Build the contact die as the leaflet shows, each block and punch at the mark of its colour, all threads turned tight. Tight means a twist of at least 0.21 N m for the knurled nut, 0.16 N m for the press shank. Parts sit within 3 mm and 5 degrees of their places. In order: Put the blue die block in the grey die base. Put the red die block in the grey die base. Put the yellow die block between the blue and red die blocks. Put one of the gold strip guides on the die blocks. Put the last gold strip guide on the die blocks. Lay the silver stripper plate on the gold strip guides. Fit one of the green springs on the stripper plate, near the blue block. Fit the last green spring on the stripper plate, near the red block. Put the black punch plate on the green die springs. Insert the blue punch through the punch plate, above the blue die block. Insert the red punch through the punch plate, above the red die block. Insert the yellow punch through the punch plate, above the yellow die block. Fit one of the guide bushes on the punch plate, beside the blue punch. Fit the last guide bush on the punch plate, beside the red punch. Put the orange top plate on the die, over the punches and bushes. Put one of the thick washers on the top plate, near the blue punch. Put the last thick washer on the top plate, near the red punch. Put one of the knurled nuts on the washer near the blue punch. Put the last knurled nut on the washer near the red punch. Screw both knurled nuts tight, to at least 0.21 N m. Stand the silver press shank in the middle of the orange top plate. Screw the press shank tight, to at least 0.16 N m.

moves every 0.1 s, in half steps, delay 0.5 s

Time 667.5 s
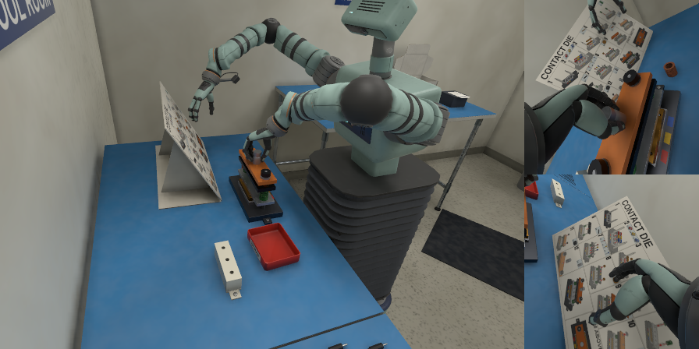C531 R456603518500600500441500420070t512498604i520580605m506581605e513540593 L504612464501600499594499466016t514475604i520446605m504445604e551539393

L502496501503610499500t500485495i498506498m500507497
L502496501503608499500t500483495i498508498m500508497
L503496504501598498500t500487496i499506498m500506497
L504496502500568500500t500496499i500502499m500502499
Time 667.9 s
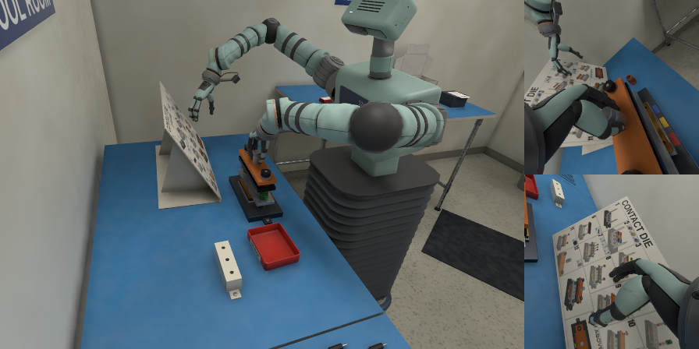C531 R456603518500600500441500420070t512498604i520580605m506581605e513540593 L504612463500600498549498413017t513475604i521446605m505445605e555548385

L504494502500536500500t500501500i500499500m500499500
L504494502499516502500t500501500i500498501m500498501
Lt499501499i500497500m500497500
Lt499501499i500497500m500497500
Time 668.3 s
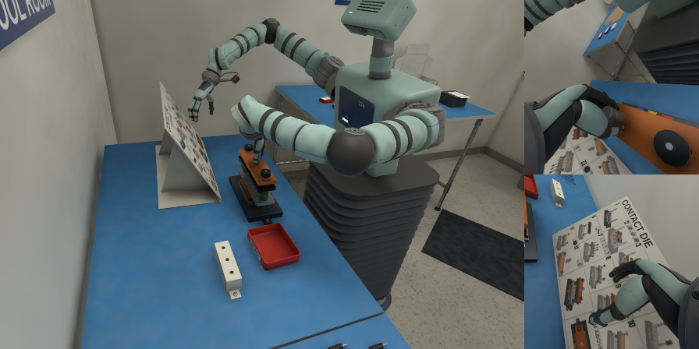C531 R456603518500600500441500420070t512498604i520580605m506581605e513540593 L504612463500600500472500404017t513475604i520446605m505445605e548564389

L503498499t499503500i500496500m500496500
Lt499504500
L503498499500486500500
L503498499500466500500m500499500
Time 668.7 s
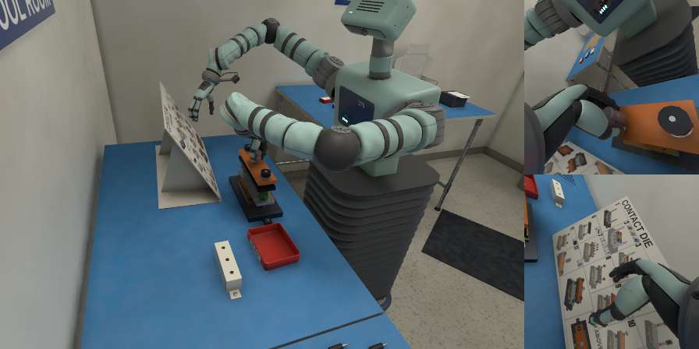C531 R456603518500600500441500420070t512498604i520580605m506581605e513540593 L504612464500600500449500414022t514479605i521444605m505444605e543566395

L504498497498438499500i499499500e528486462
L504498496498408499500t500500501
L502496496500392500500
L503494499501388503500t500499500
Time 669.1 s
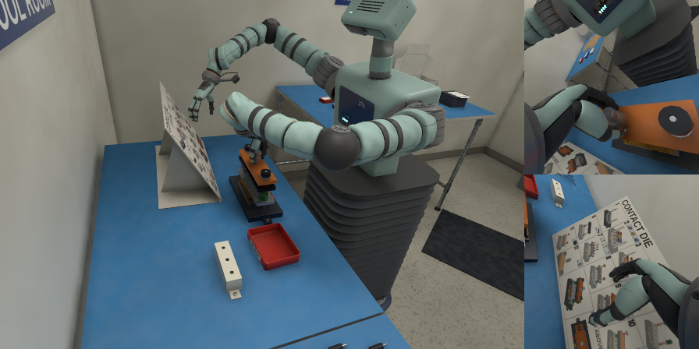C531 R456603518500600500441500420070t512498604i520580605m506581605e513540593 L504612464500600500450500413029t513482604i521440605m505440605e543566396

L503496499501394503500e525416495
L504496502502404501500
L504496502500406500500
L502496501499402502500
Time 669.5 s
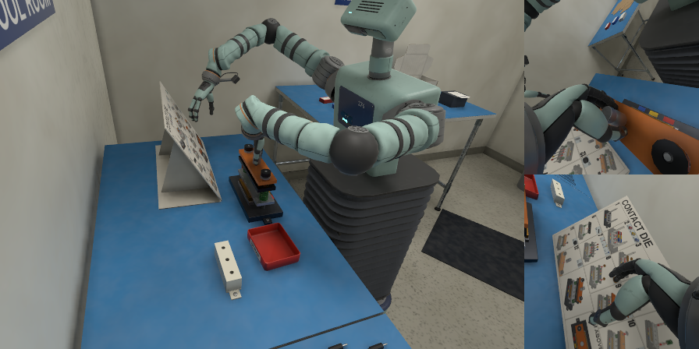C531 R456603518500600500441500420070t512498604i520580605m506581605e513540593 L504612463501600498503498400031t513483605i520439605m505439605e549562388

L500496500499398502500
L500496500499392502500
L502496501499386502500
L502496501497386501500e462434624
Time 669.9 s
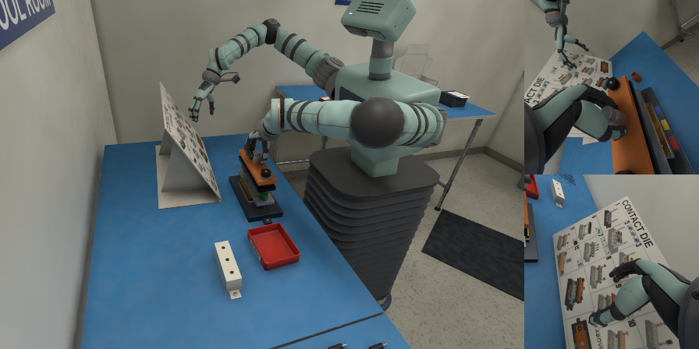C531 R456603518500600500441500420070t512498604i520580605m506581605e513541593 L504612463501600499572498431030t513482604i520439605m505439605e555546385

L502496501497388501500t500498500i500502500m500503500
L503494499496396503500t500496500i500505500m500505500
L503496499497412501500t500496500m500505500
L501496498498444499500t500496500i500505500m500505500
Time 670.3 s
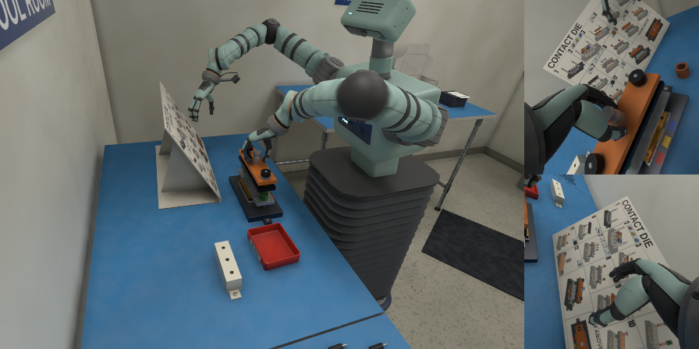C531 R456603518500600500441500420070t512498604i520580605m506581605e513541593 L504612463502600500600498502030t513482604i520439605m505439605e549538396

L503498499498476499500t500496500
L504498497498504499500t500494499i500502499m500503499
L504498497500526500500t502482494i499507497m500508496
L504498500500558500500t503471488i498513496m499513494
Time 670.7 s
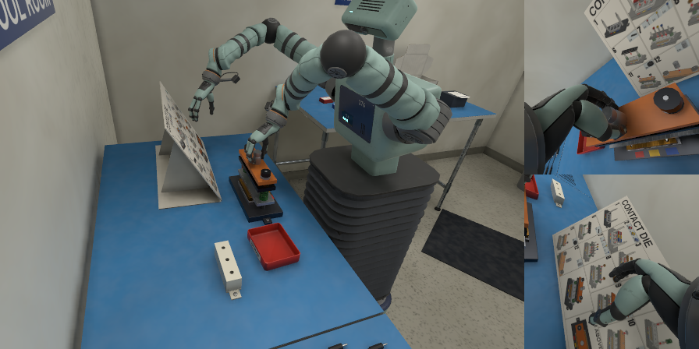C531 R456603518500600500441500420070t512498604i520580605m506581605e513540593 L504612464500600500568500573025t513480604i520442605m505442605e543525422

L503498499501590498500i498513496
L503496499503606499500t502471487i498515495m499515494
L504496497502612501500t502473488m500514494
L503496499502614501500t501475490i499514496m501513495
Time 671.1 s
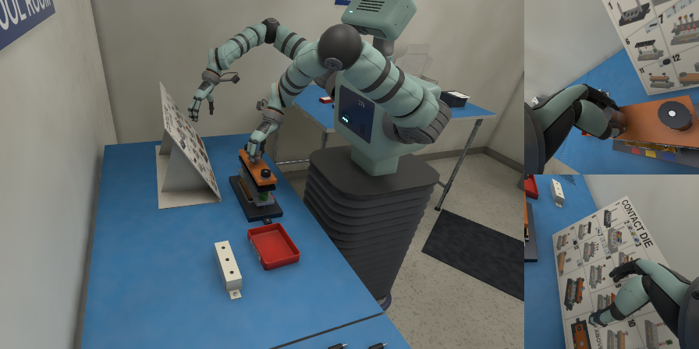C531 R456603518500600500441500420070t512498604i520580605m506581605e513540592 L504612463500600499559500581020t513478605i520445605m505445605e543524429

L503496499503612499500t500478491i499512496m501511495
L503496499503604499500t499481493i499509497m500509496
L503496499502598501500t498485495i499507498m500507497
L503496499502592501500t498489497i499506499m500506498
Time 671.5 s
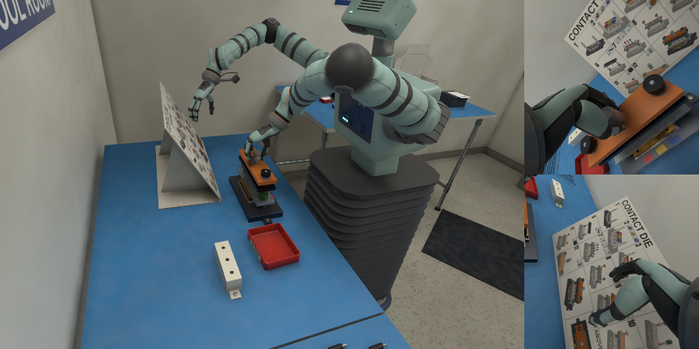C531 R456603518500600500441500420070t512498604i520580605m506581605e513540593 L504612464501600500596499526016t514475604i519446605m504446605e545530411

L500496500502590501500t498490497i499505498m500506498e499572475
L500496500503592499500t498491498
L501496498504600497500m500505498
L502496501501608498500t499488496i499507498m500507497
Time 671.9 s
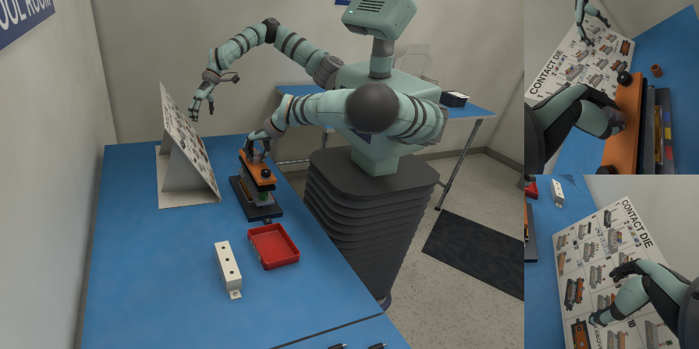C531 R456603518500600500441500420070t512498604i520580605m506581605e513540593 L504612463501600499585498448017t514475604i520446605m505446605e553541390

L502496501503608499500t499483494i499510497m500510496
L502496501504598497500t499487496i499508498m500508497
L504494502501568498500t500496499i499502499m500502499
L504494502500538500500t500501500i500499500m500499500
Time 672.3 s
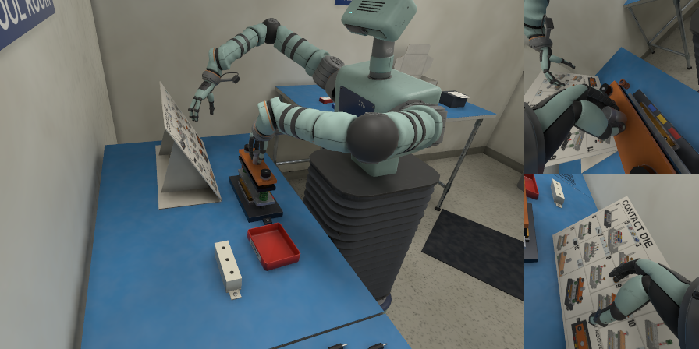C531 R456603518500600500441500420070t512498604i520580605m506581605e513540593 L504612463500600498532498405018t514476604i520445605m505445605e554553384

L504494500500516500500t500501500i500498500m500498500
Lt499502500i500498500m500497500
Lt499502500i500497500m500497500
L502498501t499504500i500496500m500496500
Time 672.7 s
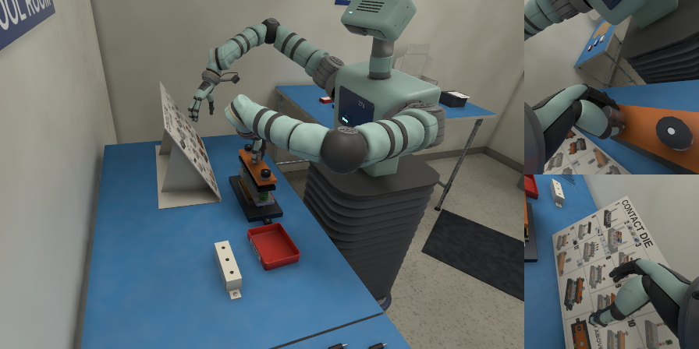C531 R456603518500600500441500420070t512498604i520580605m506581605e513540593 L504612463500600500459500409017t514475604i520446605m505445605e545565392

Lt500503500i500498500
L503498499500488500500i500499500
L503496499500470500500t500502500i500499500
L503496499500440500500
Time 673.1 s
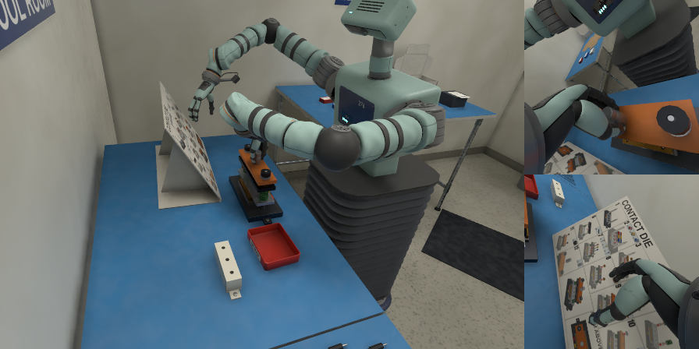C531 R456603518500600500441500420070t512498604i520580605m506581605e513540593 L504612463500600500449500414023t514478604i520443605m505443605e543565396

L504498497500410500500t499501500
L505498498500394500500e548458448
L503496499501388503500
L502496501501392503500e526416493
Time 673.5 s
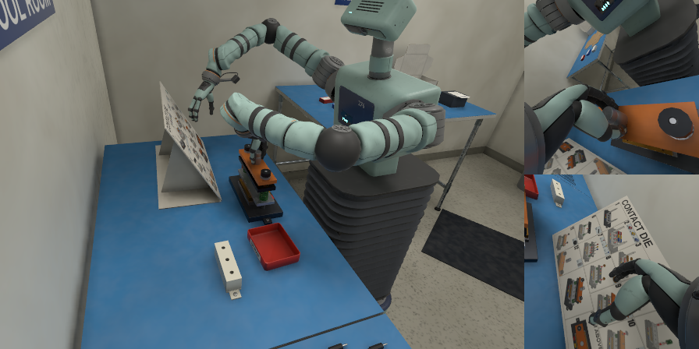C531 R456603518500600500441500420070t512498604i520580605m506581605e513540593 L504612464500600499455500411029t513481604i520440605m505439605e543565395

L504496502502402501500
L504496500500406500500
L503496499500404500500
L500496500499398502500
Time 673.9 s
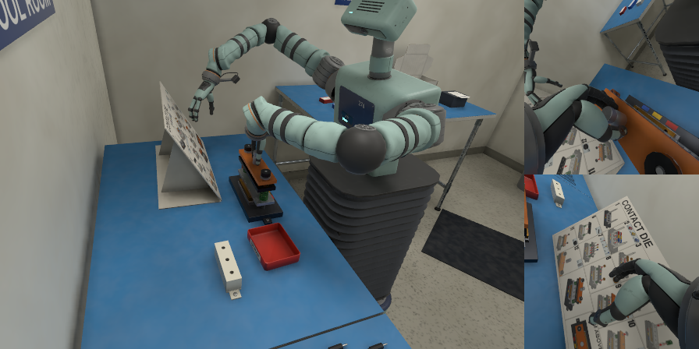C531 R456603518500600500441500420070t512498604i520580605m506581605e513540593 L504612463501600499522498402030t513482604i520440605m505439605e551560386

L502496501499392502500
L502496501499386502500e455448598
L502496501497384501500e461432622
L502496501497386501500t500498500i500501500m500502500e473432634
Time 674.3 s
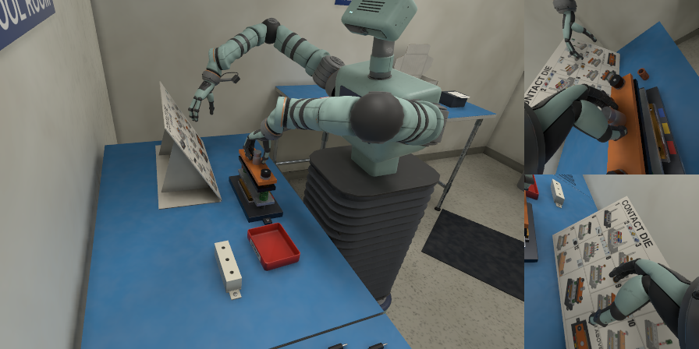C531 R456603518500600500441500420070t512498604i520580605m506581605e513540593 L505612463501600499582498443030t513482604i520440605m505439605e555544386

L502496501497396501500t500495500i500504500m500505500
L503496499497410501500
L504496497498442499500t500496500i500504500m500505500
L503496499498474499500t500496500i500504500
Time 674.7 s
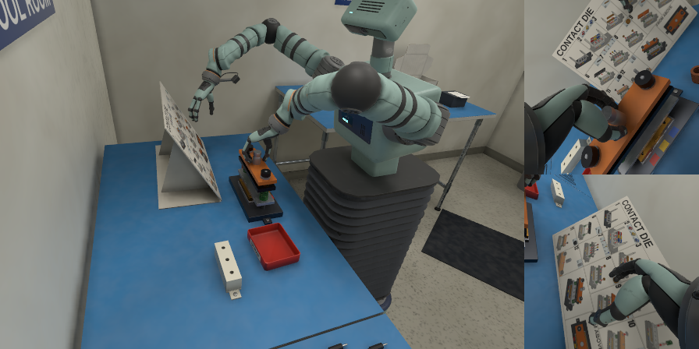C531 R456603518500600500441500420070t512498604i520580605m506581605e513540593 L504612464501600501598499522030t513482604i520440605m505439605e547536401

L503496499500500500500t500494499i499502500m500503499
L503496499500522500500t502484495i499506498m500507497
L503498499500556500500t503474489i498511496m500512494
L503498499500588500500t502476490
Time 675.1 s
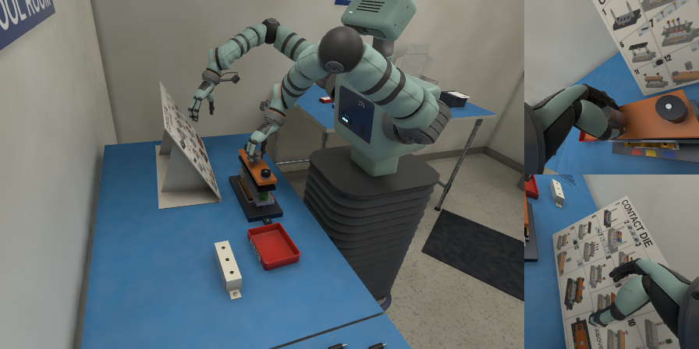C531 R456603518500600500441500420070t512498604i520580605m506581605e513540593 L504612464500600500559500581022t513478604i520443605m505443605e543524426

L504496497500606500500t502475490i498512496m500514494
L502496496503612499500t502474489i498513496m499515494
L501496498503614499500m499514494
L503496499502612501500t501477491i499511497m499512495
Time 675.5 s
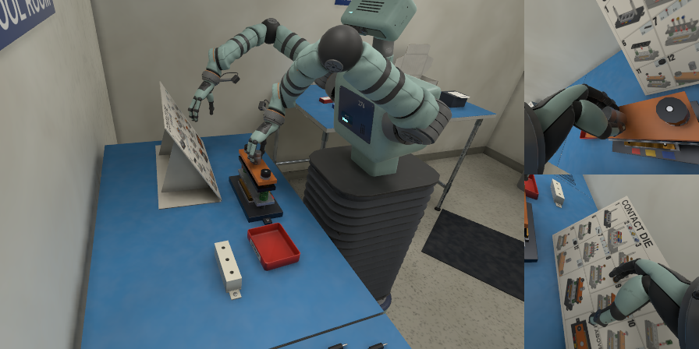C531 R456603518500600500441500420070t512498604i520580605m506581605e513540593 L504612464500600500565500576018t513475604i520445605m505445605e543524428

L503496499502606501500t501480492i499509497m500510496
L503496499502598501500t500483494i499507498m500509497
L502496501502592501500t500485495i499506498m500507497
L500496500502590501500t499487496i499505498e503566472
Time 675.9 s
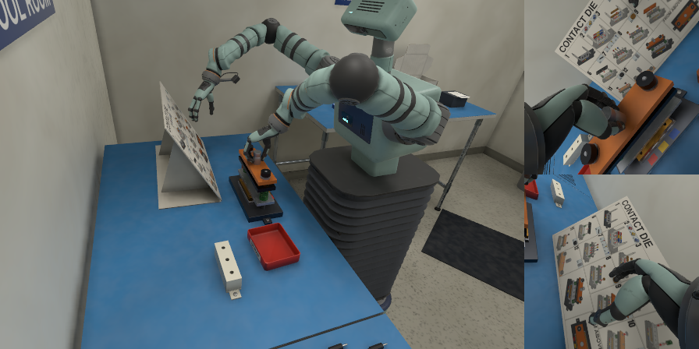C531 R456603518500600500441500420070t512498604i520580605m506581605e513540593 L504612464502600500600498507016t514475604i520446605m505446605e546533404

L500496500503590499500t499488497i500505499m500507498e491598478
L500496500503600499500i500504499m500506498
L500496500503610499500t499484495i499506498m500508497
L501496503503608499500t499485495i499506498m500508497
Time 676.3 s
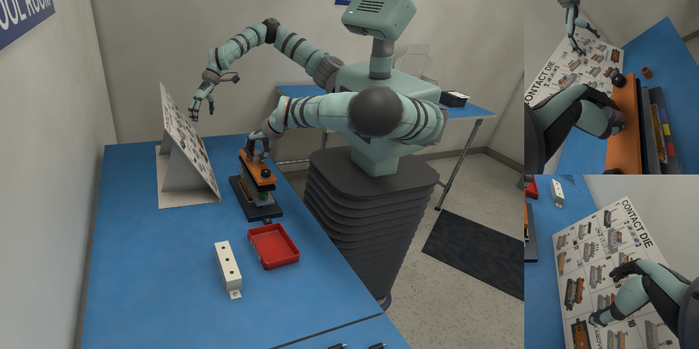C531 R456603518500600500441500420070t512498604i520580605m506581605e513540593 L505612463501600499576498435016t514475604i520446605m505446605e554542388

L501496503503600499500t499489497i499505499m500506498
L503496504503572499500t499496499i500502500m500502499
L503496504500540500500t500501500i500499500m500499500
L504496502498516499500t500501500
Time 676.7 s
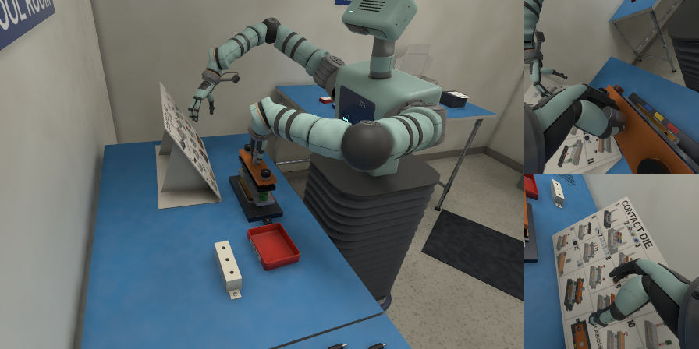C531 R456603518499600500441500420070t512498604i520580605m506581605e513540593 L504612463500600499514499401017t514475604i520445605m505445605e553558385

Lt499501500i500498500m500498500
Lt499501500i500497500m500497500
L502498501500500500500t499504500i500495500m500495500
Lt498505500
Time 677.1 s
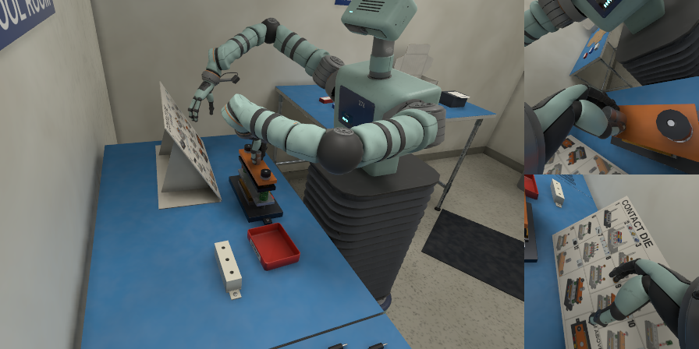C531 R456603518500600500441500420070t512498604i520580605m506581605e513540593 L504612463500600500453500412018t514476604i520445605m505445605e544566394

L504496500500488500500
L504496500500470500500t499502500
L504496497500440500500e529488461
L504496497499410502500
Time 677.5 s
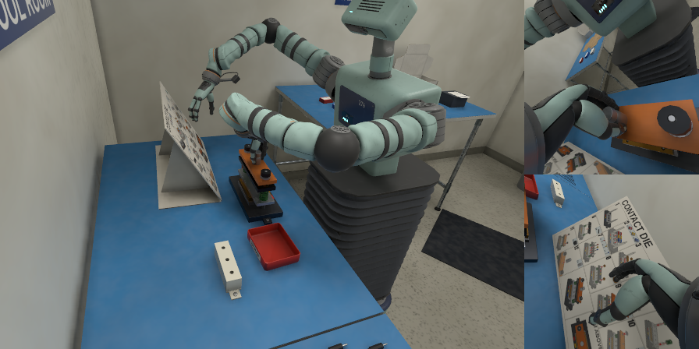C531 R456603518500600500441500420070t512498604i520580605m506581605e513540593 L504612464500600500449500414024t514479605i520442605m505442606e543566396

L504496497499394502500
L503496499502388501500
L503496499502392501500e526416493
L504496502502402501500
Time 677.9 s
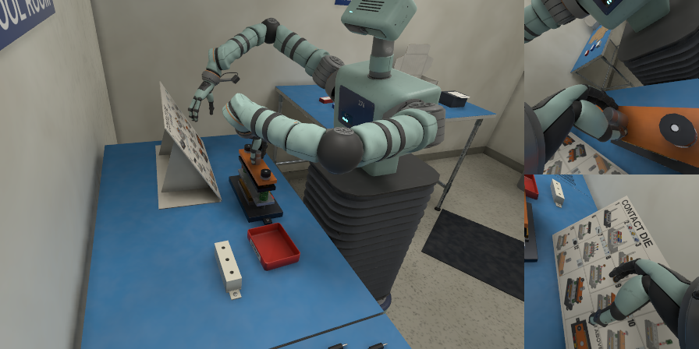C531 R456603518500600500441500420070t512498604i520580605m506581605e513540593 L504612464501600500464500407031t513483605i520439605m505439606e544566394

L504496502500408500500
L502496501500404500500
L500496500501396503500
L500496500501390503500
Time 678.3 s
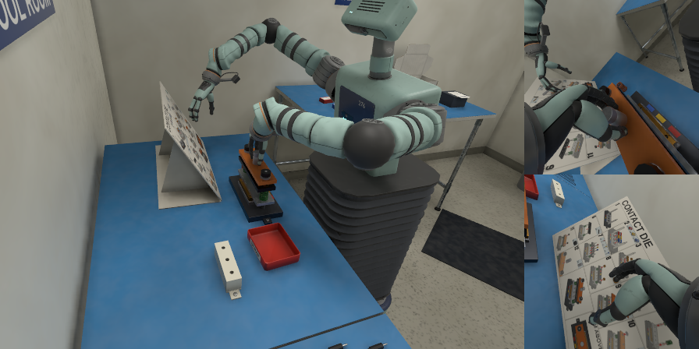C531 R456603518500600500441500420070t512498604i520580605m506581605e513540593 L504612463501600499542499409031t513483605i520439605m505439606e553556384

L502496501499388502500e455446598
L502496501498386499500e461432622
L502496501498386499500t500497500i500502500m501503500
L503496499497396501500t500494500i500504500m501506500
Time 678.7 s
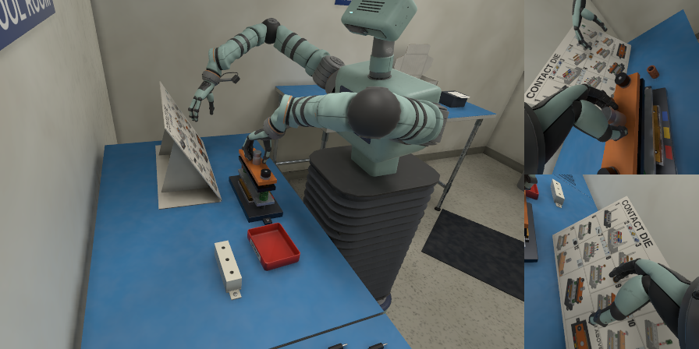C531 R456603518500600500441500420070t512498604i520580605m506581605e513540593 L504612464501600500592499460031t513483605i520439605m505439606e553543388

L504496497497410501500t500494500
L504496497498442499500t500494500i500504501m500505500
L503496499498474499500t500499499i500502500m500501499
L503496499500500500500t501490497i499504499m499506497
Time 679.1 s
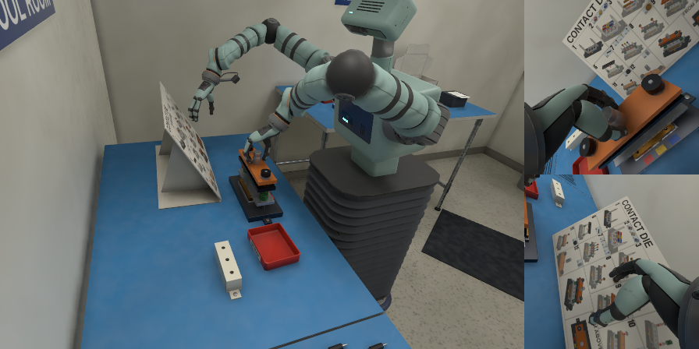C531 R456603518500600500441500420070t512498604i520580605m506581605e513540593 L504612464501600501591499542031t513483605i520439605m505439606e545532408

L503496499500522500500t502480493i498508497m499510495
L503498499500556500500t502478492i498509497m499512495
L503496499500588500500
L503496499500606500500t502476491i499511497m500513495
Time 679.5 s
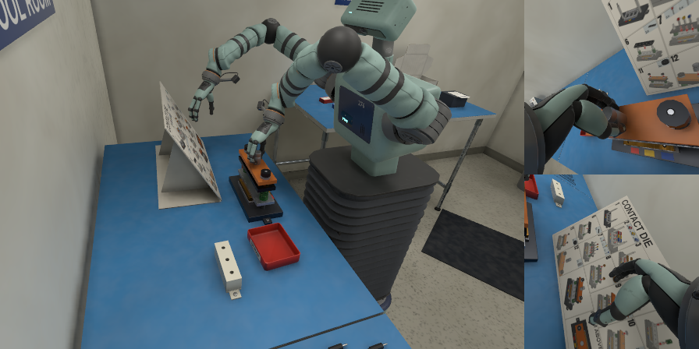C531 R456603518500600500441500420070t512498604i520580605m506581605e513540593 L504612464500600500555500583021t513477605i520443606m506444606e543524428

L503496499502612501500t503474489i499512496m500514494
L503496499502614501500t503472488i499513496m500515494
L503496499502612501500t502474489i498511496m499514494
L502496501502604501500t502477491i498509497m499512495e539536430
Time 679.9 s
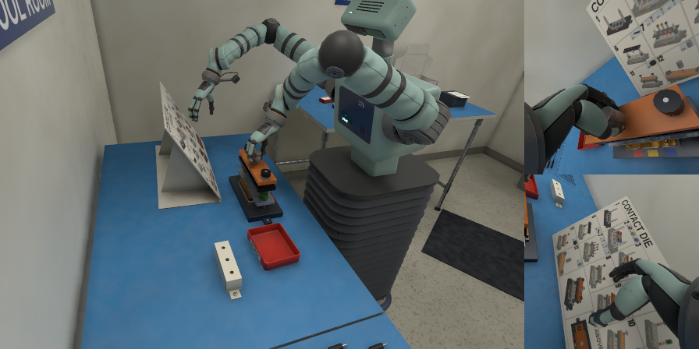C531 R456603518500600500441500420070t512498604i520580605m506581605e513540593 L504612464500600500577500564017t513475604i519445605m505445605e543526423

L502496501500596500500t501481493i499507498m499511496
L502496501500592500500t501483494m500509496e517522471
L499496502502590501500t501485495i499506498e504566470
L500496500502592501500t501486496m500508497e490596479
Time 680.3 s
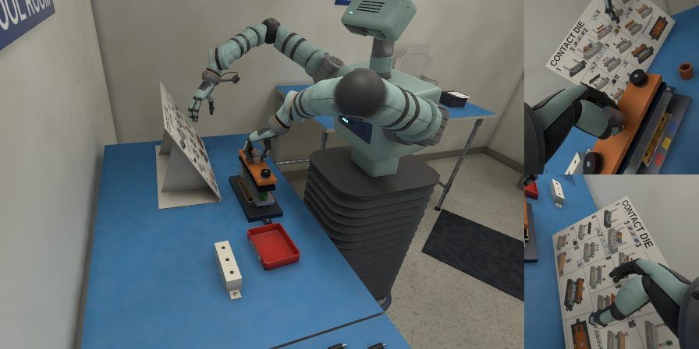C531 R456603518500600500441500420070t512498604i520580605m506581605e513540593 L504612463500600500599500485017t513475604i520446605m506445605e548538397

L502496501503602499500i499504499
L502496501501610498500t500484495i499506498
L503496504502608501500t499483494i499508498m499509496
L503496504502600501500t499486496i499506498m500508497
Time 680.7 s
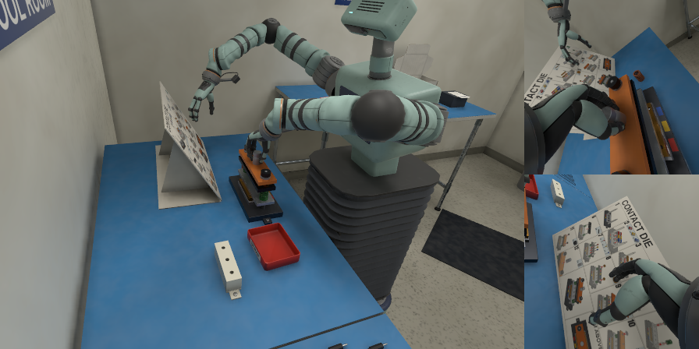C531 R456603518500600500441500420070t512498604i520580605m506581605e513540593 L504612463500600499564499423017t513476604i520446605m505446605e555544387

L504496502500572500500t500495499i500502500m500503499
L504494502500540500500t500501500i500499500m500499500
L504494502500518500500t500501500i500498500m500498500
L504496502t499501500i500498500m500498500
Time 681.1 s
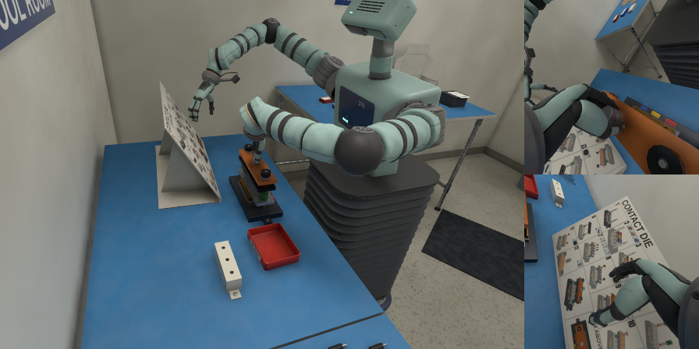C531 R456603518500600500441500420070t512498604i520580605m506581605e513540593 L504612463500600500493500400017t514475604i520445605m505445605e550561386

Lt499501500i500497500m500497500
Lt499503500i500496500m500496500
Lt499503499i500498500
L503498499498488499500
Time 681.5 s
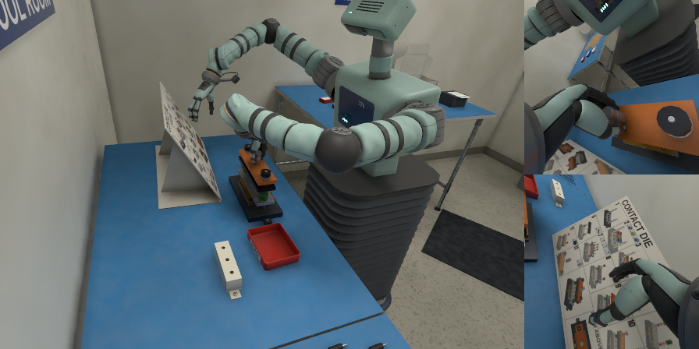C531 R456603518500600500441500420070t512498604i520580605m506581605e513540593 L504612463500600501450501414020t515478604i520444605m505445605e543566395

L504498497498468499500m500498500
L504498497497440501500t499501500i500499500e528486462
L504498497497412501500
L504496497499394502500
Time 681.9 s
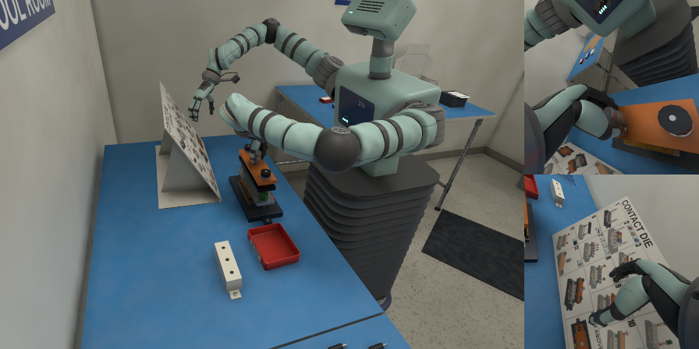C531 R456603518500600500441500420070t512498604i520580605m506581605e513540593 L504612464500600501449501414027t514480605i520440605m505441605e543566396

L504496497501388503500
L504496500501392503500e526416493
L504496502502402501500
L504496502502408501500
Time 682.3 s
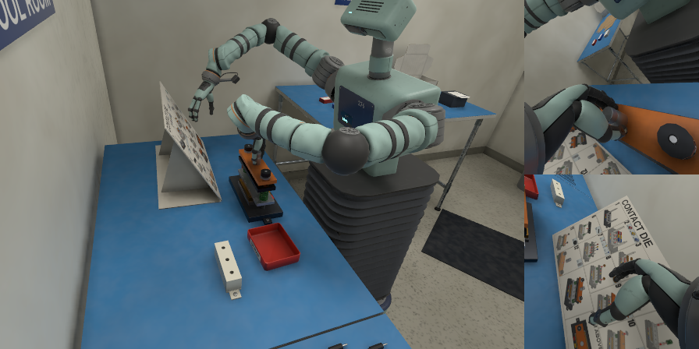C531 R456603518500600500441500420070t512498604i520580605m506581605e513540593 L504613464500600498480499402030t513482604i520440605m505439605e546565391

L502496501500404500500
L500496500499398502500
L500496500499390502500
L502496501499386502500e455446598
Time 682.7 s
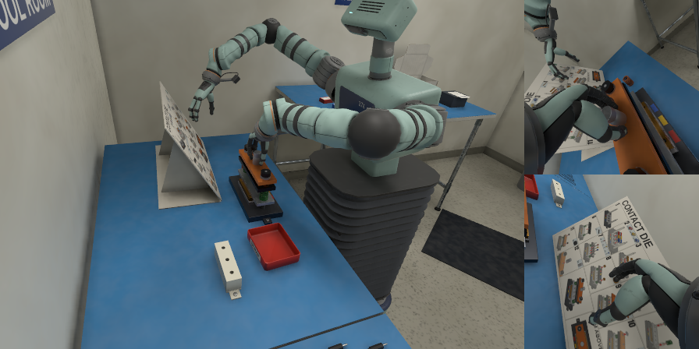C531 R456603518500600500441500420070t512498604i520580605m506581605e513540593 L504613463500600498558498418031t513482604i520439605m505439605e554551384

L502496501498386504500e460434623
L502496501496388503500t500499501i500501501m500503500e472434636
L503496499497396501500t500496501i500504501m500505500
L501494498497410501500i500505500m500505500
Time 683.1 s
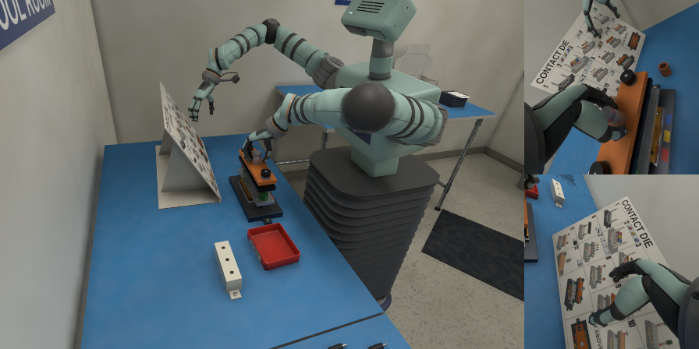C531 R456603518500600500441500420070t512498604i520580605m506581605e513540593 L505613463501600499598499479031t513482604i520439605m505439605e551542391

L501496498498440499500t500495500i500507500m500505500
L503498499500472500500t500494500i500506500m500505500
L504498500500500500500t500495499i500503499m500502499
L505496498500522500500t501483495i499508497m500507497
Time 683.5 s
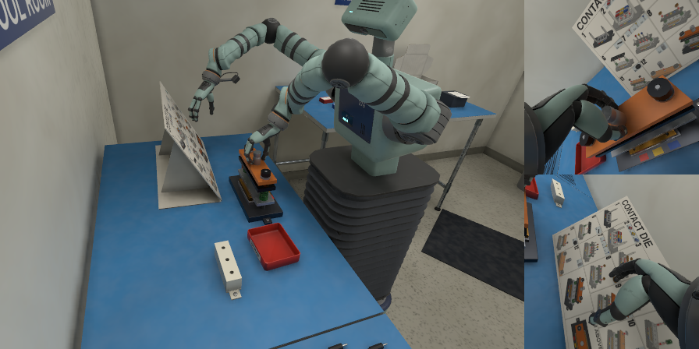C531 R456603518500600500441500420070t512498604i520580605m506581605e513540593 L504613464500600500581500559030t513482604i520439606m505440605e544528415

L504498500500556500500t503473489i498513495m499513494
L503498499500588500500t502472488i498514495m499513494
L503496499501604498500t502471487i497516494m499515493
L503496499501610498500
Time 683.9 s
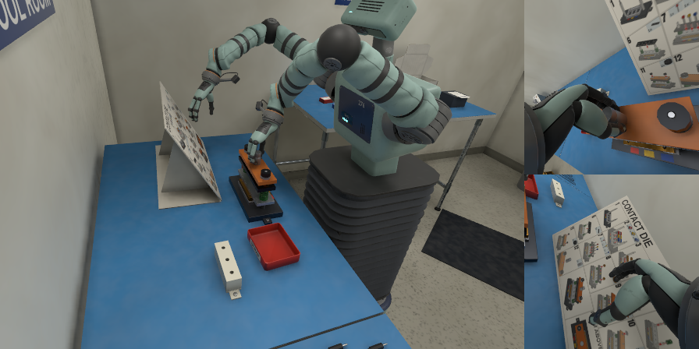C531 R456603518500600500441500420070t512498604i520580605m506581605e513540593 L504612464500600500554501584020t513478605i520445606m505445606e543524430

L503496499501614498500t502473488
L503494499503614499500t502474489i498515495m501514495
L503496499502608501500t502475490i499514496m501513495
L503496499502600501500t501477491i499513496m501512495
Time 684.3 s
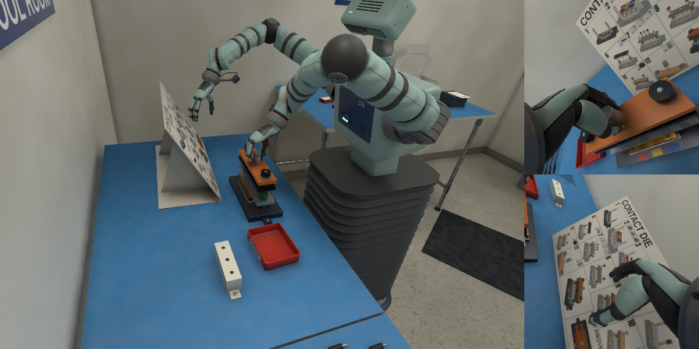C531 R456603518500600500441500420070t512498604i520580605m506581605e513540593 L504613464500600499588500548016t514475604i520446605m504446605e544527419

L503496499501588498500t501479492i498511496m501510496
L502496501501578498500t500482494i498509497m501509497
L502496501503566499500t500485495i498508497m501508497
L502494501502550501500t500486496m500507498
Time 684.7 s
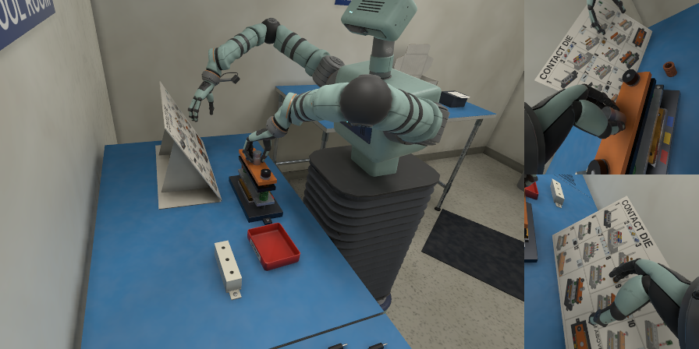C531 R456603518500600500441500420070t512498604i520580605m506581605e513540593 L504613464501600499594499466016t514475604i520446605m504446605e550539393

L503496499500540500500t500486496i499507498
L503496499500538500500t500485495m500507497
L504496502500538500500t500484495i498508498m500508497
L504496502500536500500
